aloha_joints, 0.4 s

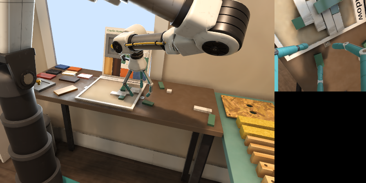R joints 36 70 -76 135 34 -74 120, 413 -286 59, 27 -5 -96, 63 -74 21, 72, tips 0 -43 199, 37 21 199, -36 21 199. Torso joints 460. Base. Camera -345 -524 477, 84 28 -47, 34 -94 5
[0.621, 1.225, -1.328, 2.362, 0.590, -1.295, 2.101, 0.41, 0.000, -0.043, 0.199, 0.037, 0.021, 0.199, -0.036, 0.021, 0.199, 0.460, 0.000, 0.000, 0.000]

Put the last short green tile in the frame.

[0.589, 1.283, -1.266, 2.268, 0.686, -1.180, 2.244, 0.41, 0.000, -0.043, 0.199, 0.036, 0.021, 0.199, -0.037, 0.021, 0.199, 0.460, 0.000, 0.000, 0.000]
